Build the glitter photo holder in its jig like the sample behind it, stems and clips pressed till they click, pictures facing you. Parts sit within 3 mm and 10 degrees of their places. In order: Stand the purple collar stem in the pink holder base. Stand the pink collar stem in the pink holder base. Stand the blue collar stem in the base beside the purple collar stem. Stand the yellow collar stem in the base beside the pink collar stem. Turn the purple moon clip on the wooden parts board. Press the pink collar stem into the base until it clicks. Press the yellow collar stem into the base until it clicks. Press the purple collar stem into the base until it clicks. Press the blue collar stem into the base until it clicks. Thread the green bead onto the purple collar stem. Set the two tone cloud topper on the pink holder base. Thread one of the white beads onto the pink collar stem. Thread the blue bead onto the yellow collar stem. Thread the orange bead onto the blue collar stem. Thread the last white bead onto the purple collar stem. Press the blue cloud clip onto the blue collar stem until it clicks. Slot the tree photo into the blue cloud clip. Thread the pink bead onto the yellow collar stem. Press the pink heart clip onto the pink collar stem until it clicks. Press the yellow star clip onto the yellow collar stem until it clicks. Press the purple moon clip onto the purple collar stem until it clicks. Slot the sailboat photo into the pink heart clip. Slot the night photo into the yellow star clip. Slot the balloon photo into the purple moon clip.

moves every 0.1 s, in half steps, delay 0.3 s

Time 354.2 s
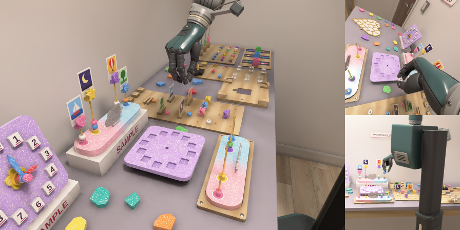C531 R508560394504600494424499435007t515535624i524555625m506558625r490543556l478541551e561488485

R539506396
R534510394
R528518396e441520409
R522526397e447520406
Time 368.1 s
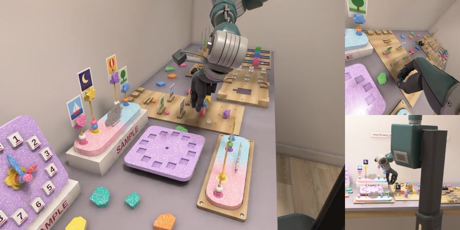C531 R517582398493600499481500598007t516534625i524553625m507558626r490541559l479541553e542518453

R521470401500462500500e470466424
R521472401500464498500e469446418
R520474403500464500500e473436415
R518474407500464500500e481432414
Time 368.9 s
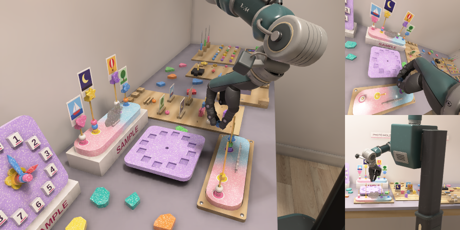C531 R525570357494600496434499575007t516534625i524553625m507558626r490541559l479541553e529502420

R507498472498490500500
R505502481498492500500
R504502489t499508498r499501499
hold
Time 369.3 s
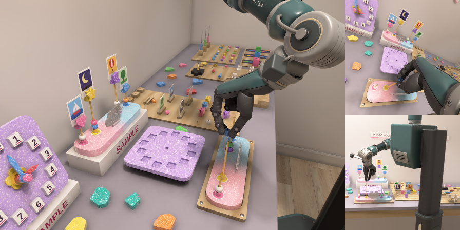C531 R527569348494600496424499565007t516534625i524553625m507558626r490541559l479541553e529498410

hold
hold
hold
hold
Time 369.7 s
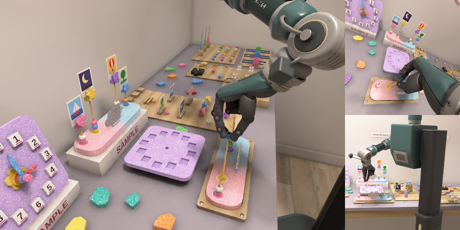C531 R527569346494600495423499563007t515534625i524553625m507558626r490542558l479541553e529499409

hold
R502506500
R502510500
R502510500
R502508498
R504506497
R504504497i500501500m499493497
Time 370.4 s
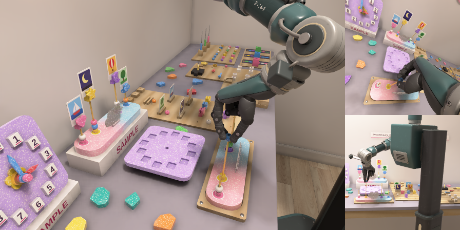C531 R527570346494600495423499564007t515534625i524553625m507558626r490542558l479541553e529499409

R504504499
R502506500
hold
Ri499497499
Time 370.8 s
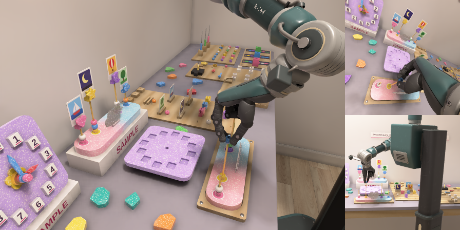C531 R527572346494600495423499564007t515534625i524554625m506558626r490542558l479541553e530500408

hold
hold
R502514498l500501499
R502530498t499507498i500499500
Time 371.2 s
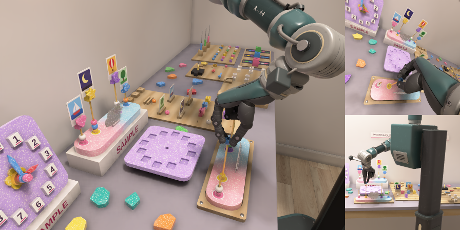C531 R527572346494600495423499563007t515534625i523553625m506558626r490542558l479541553e530501408

R504544499e505520491
R504550499
R502552500
R502552500l500499501
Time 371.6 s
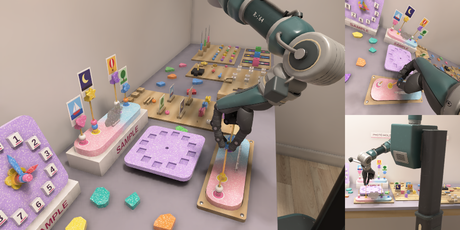C531 R527575346495600495423499564007t515534625i523553625m506558626r490542558l478541552e530503408

R504552499
R504550497
R502536498e506516491
R502522500
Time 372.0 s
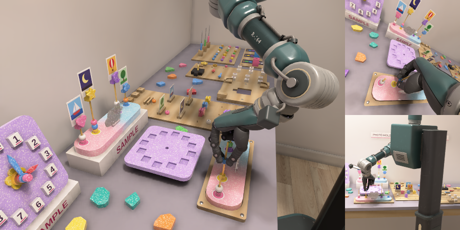C531 R527588346495600495423499564007t515534625i523553625m506558626r490542558l478541553e531508407

R502508500
hold
hold
Rt500504499m500497499
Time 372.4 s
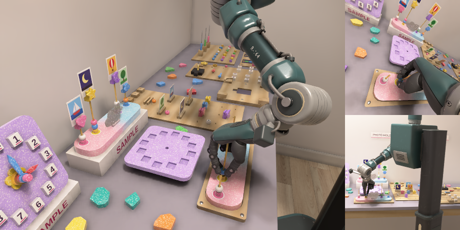C531 R527595346494600495423499563007t515534625i523553625m506558626r490542558l478541553e533512405

R502496500t500499500i500499500m500499500
R502494500i500501500m500501500
R502492500t500499500i500502500m500502500
R502486502500502500500t500498500i500503500m500503500
R502478510500506500500t500497500i500504500m500503500
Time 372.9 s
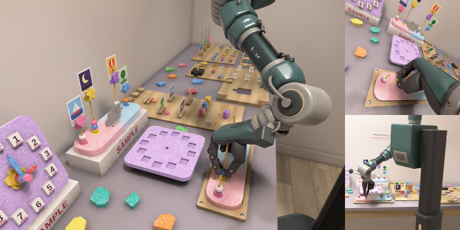C531 R527594346494600495423499563008t515533625i523553625m506558626r490542558l478541553e533513405

R501468528500512500500t500494499i500510500m500506499r500500502l500500502
R502458546500518498500t500497499i500510500r500500504
R498452571500526498500e489474563
R494454590500532498500m500501500r500500503l500500502e491472577
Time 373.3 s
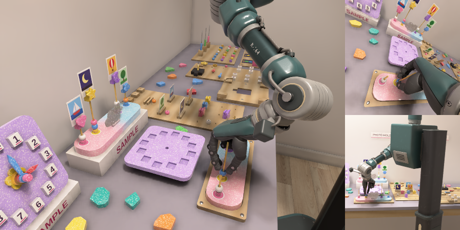C531 R527592347494600495424499565013t515530625i523556625m506561626r490542558l478541553e532511406

R489458601499534496500e496472594
R486466604499536496500r500500502e504480595
R478470605499536496500r500500502l501500502e511478596
R474476604499536496500
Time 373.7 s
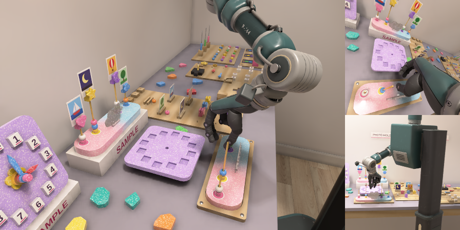C531 R526583361495600495437501577023t515527624i523565625m506566625r490542562l478541555e530506419

R469480603499538496500r500499501
R465484602500538498500r500499501l500499501
R459488601500538498500e530484580
R455492599500536498500r500499501e531482572
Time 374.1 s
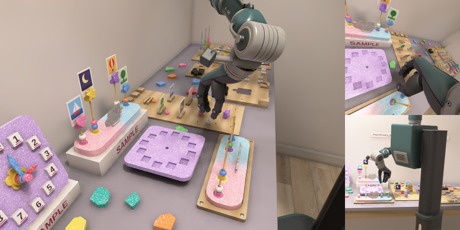C531 R521576383496600495459503591024t515527624i523566625m506566625r490542564l478540558e532502440

R450496598500538498500l501500501e531486564
R448500596498538498500e530490554
R443504593498538498500l501500501e523494539
R439508590498536498500e517500525
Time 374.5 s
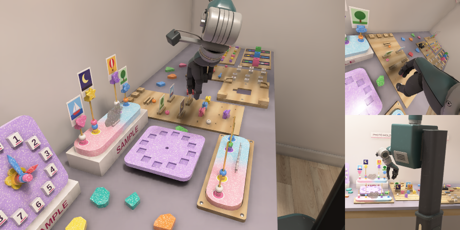C531 R513574405497600494485505599024t515527624i523566625m506566625r490541565l478540559e538499457

R436514586498536498500e511504514
R435522582498536498500e502506502
R434534575498536500500
R436542566498532500500
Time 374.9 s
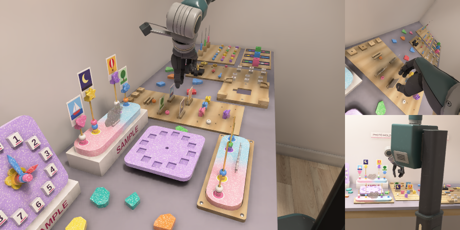C531 R500575425497600493513507599024t515527624i523566625m506566625r490540566l479539560e543497466

R448546550498526500500
R463546533500520500500
R478540516500512502500
R491534508500508502500
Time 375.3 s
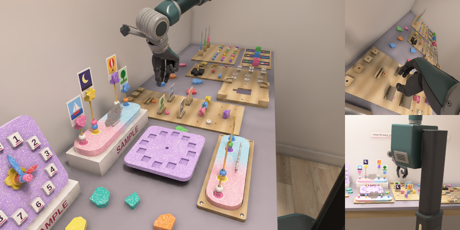C531 R487580440497600492535509593024t515527624i523566625m506566625r490540566l479539560e542500463

R498526502
R500518500500504500500
hold
hold
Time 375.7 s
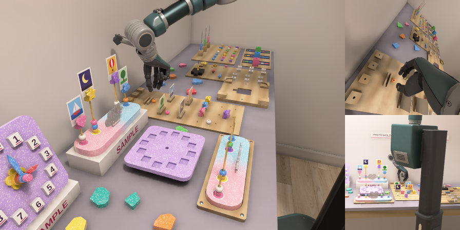C531 R479591446496600492547509588024t515527624i523566625m506566625r490540566l479539560e540506457

hold
hold
hold
hold
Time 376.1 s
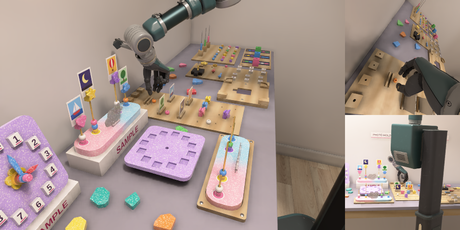C531 R479593447496600492549509587024t515527624i523566625m506566625r490540566l479539560e539508456

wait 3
R502512500500500502500
R500526500502500502500
R500538498
R502538498
R504528497
R504518499
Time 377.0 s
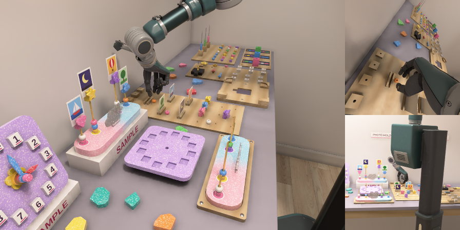C531 R479596447495600492549509587024t515527624i523566625m506566625r490540566l479539560e539509454

Ri501502501
R500502498
Rt501502500m500498500
Rt501507499i500498500m500496499r500501498l500500498
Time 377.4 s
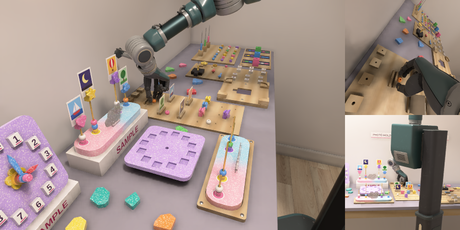C531 R479602447495600493549509587023t515527624i523565625m506566625r490540566l479539560e539513451

Rt501504499m500498499r500500497
Rt500504499m500498499r500500497l500500497
Rt500503500i500498500m500498500r500500497
Rt500503500i500498500m500498500r500500497l501501498
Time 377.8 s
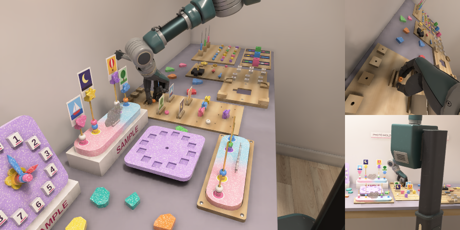C531 R479603447495600493549509587020t515530624i524566625m506564625r490540566l479540559e539514451

Rt500504499i500497499m500497499r500500497l501501498
Rt500504499i499496499m500497499r500500497l501501498
Rt500502500m500498500l500500498
Rt500498501i500499500m500500501r500501498l500500498
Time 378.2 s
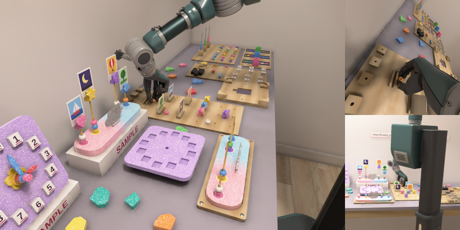C531 R479603447495600492549509587013t516534623i524564625m506562624r490540562l479540556e539514451

Rt500499500
Rt500501500r500502499
Rt500501500i500499500m500499500r500501500
Rr500500501l500500501
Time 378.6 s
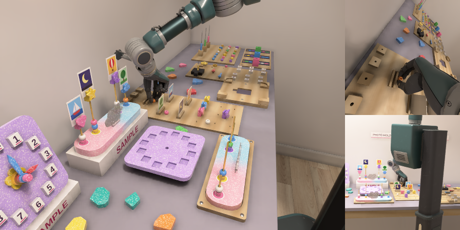C531 R479603447495600492549509587010t515536623i523561625m506560624r490540559l479541553e539514451

Rr500500502
Rl500500502
Rt500502500i500499500m500499500
Rt500501500
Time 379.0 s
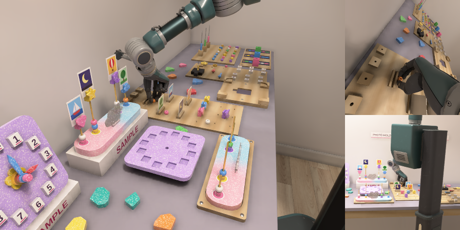C531 R479603447495600492549509587010t515535623i523561625m506560625r490542558l478541553e539514451

hold
R502492500t500502499i500498499
R502482500t500503499m500499499r500500499l501500499
R504466499i500498500m500498499e498478511
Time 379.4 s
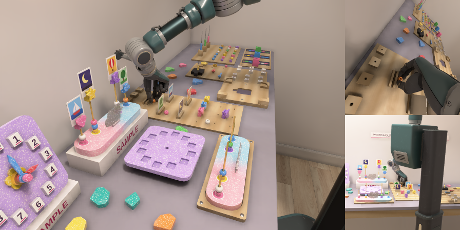C531 R479603447495600492549509587010t515535624i524561625m506559625r490542560l478541555e539514451

R506452497500498500500
R512442490500490500500l500500499
R522438478500478500500t500503499m500499500
R535444465500470500500i499498499
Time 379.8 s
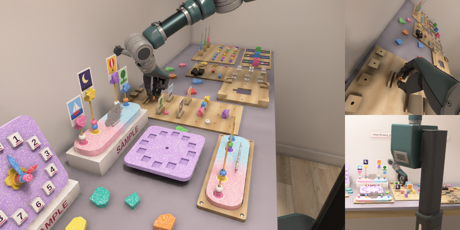C531 R479598447495600493549509587008t515536623i524560625m506559624r490542559l479541554e539511452

R543458458500466500500t501504499
R547470453500462500500i499497499m500498499r500500499
R546476451502462500500t501505499r500501498l500501499e510478521
R548482451502464500500i500496499
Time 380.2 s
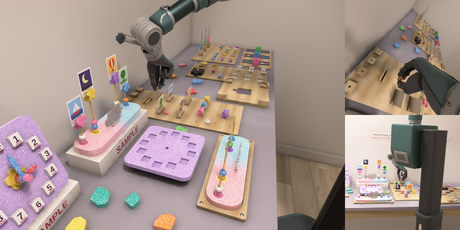C531 R484586442496600492534509594008t515536623i524560625m506558625r490542559l478541553e541503461

R548484451500464500500r499501498l500501498
R548486451500462498500t500504499m500498500
R548488451500462498500t500503499i499498499m500499500l501500500
R548492451500464500500r500500501
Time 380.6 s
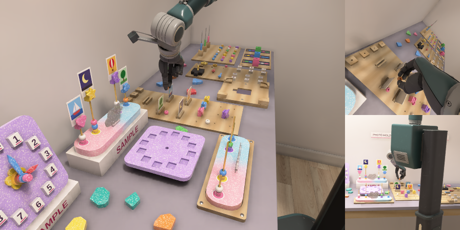C531 R493582432498600492507508599007t516537623i524560625m506558624r490543557l478541552e544499466

R548494451500464500500t500500501r500499502l501499502
R548494451502462500500t499496502i501502501m500500501r500497509l500497508e498494498
R548496451502462500500t499500501i501499501m500497501e495494495
R548496449500464500500t500502501m500496501r500499506e495498493
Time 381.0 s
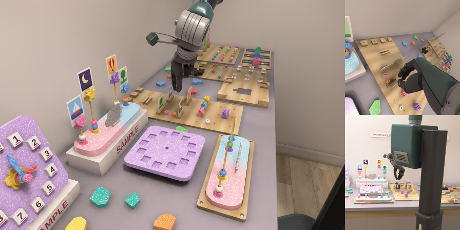C531 R503580422501600492480508598002t516540623i523558624m506557624r490543557l479542552e545498468

R550498449500464500500t500504500i500496500m500495500e492498491
R548498451500462500500t500504500i500496500m500496500e492500487
R538498461500470500500t500504500i500496500
Ri500496500
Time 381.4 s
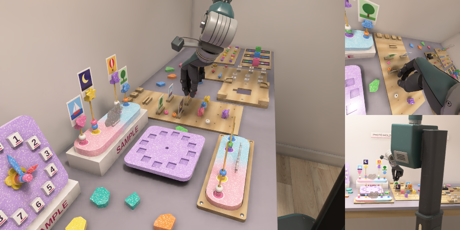C531 R513579412503600493454507589001t515539624i524557625m506554626r490540566l478539559e544498466

Rt500503499i499499500m500497499
Rt501508497i499498499m499495498r500500498l501501498
R504498497500500500500m499496498
R504498497t500500499i500503500m500503499r500500499l501500499
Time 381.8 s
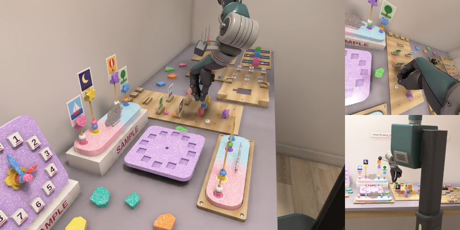C531 R519579406504600494440507580000t515542625i524553625m507552626r490540566l478539560e542498464

Rt500489500i501510500m500511499r500500501l500500501
Rt500485500i500512500m500514500r500500502
Rl500500501
hold
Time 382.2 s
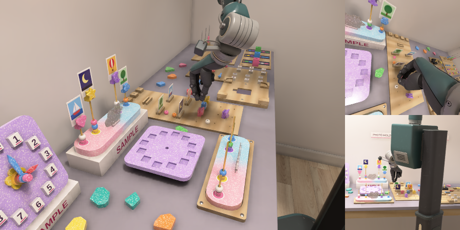C531 R519579406504600494440507580000t515543624i523554625m506553625r490540564l479539558e542498464

hold
hold
hold
hold
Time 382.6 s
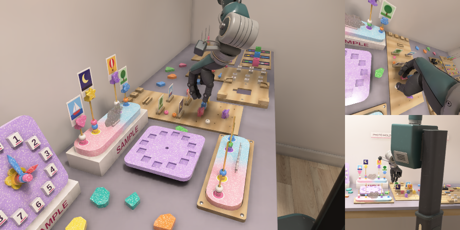C531 R519579406504600494440507580021t515529624i523565625m506565625r490540566l478539559e542498464

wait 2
R502496498500496500500
R502490498500490502500
R500486500500482502500
R500484502502476502500
R495482505502470502500
R493482505502466502500
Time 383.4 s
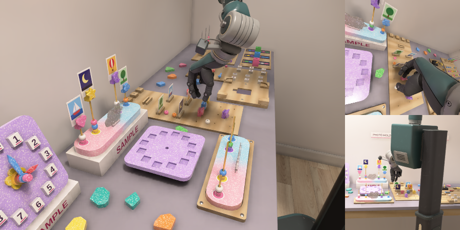C531 R519578406504600494436507577022t515528624i523565625m506565625r490540566l479539559e543497465

R491486506500462502500
R491492508500462502500e524480530
R489494508500462502500e526482532
R489494508502462502500
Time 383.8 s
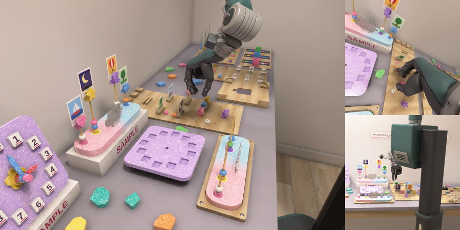C531 R517574407504600496421505561022t515528624i523565625m506565625r490540566l479539559e546495469

R489496508501462504500
R489496508501462504500
R489498508501462504500
R489498508500462502500
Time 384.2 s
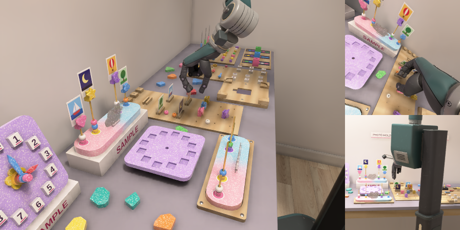C531 R515573409504600498408504539022t515528624i523565625m506565625r490540566l479539559e551491475

R489500508500462502500
R489500508501462504500
R491502508499462504500e528490523
R489502508498462502500e528490521
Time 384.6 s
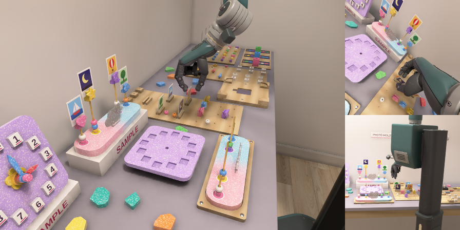C531 R512573411502600500400502509022t515528624i523565625m506565625r490540566l479539559e557490482

R489502508498464502500
R491504508500464502500
R492504510500462502500e527506516
R489504508498460502500
